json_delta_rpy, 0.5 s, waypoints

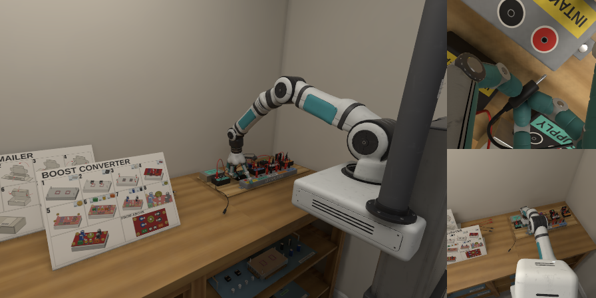R 740 -97 51, 5 -16 -99, 32 94 -14, 11, tips 0 -13 133, 106 -35 135, 8 12 133, -7 11 131, -107 -34 135. Base. Camera -198 746 570, 76 -59 -28, -61 -79 4

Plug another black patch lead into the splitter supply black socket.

{"arm": {"position": {"x": -12.8, "y": 4.0, "z": -7.9}, "rotation": {"roll": 0.0, "pitch": -0.3, "yaw": 0.2}, "grip": 0.00, "thumb": {"thumb_x": 0.0, "thumb_y": 2.3, "thumb_z": -1.5}, "index": {"index_x": 0.7, "index_y": 0.1, "index_z": -0.8}, "middle": {"middle_x": 0.2, "middle_y": -1.6, "middle_z": -1.2}, "ring": {"ring_x": 0.3, "ring_y": -2.4, "ring_z": -1.6}, "little": {"little_x": 0.2, "little_y": 0.2, "little_z": 0.2}}, "base": {"forward": -0.1, "left": -0.1, "turn_left": 0.0}}
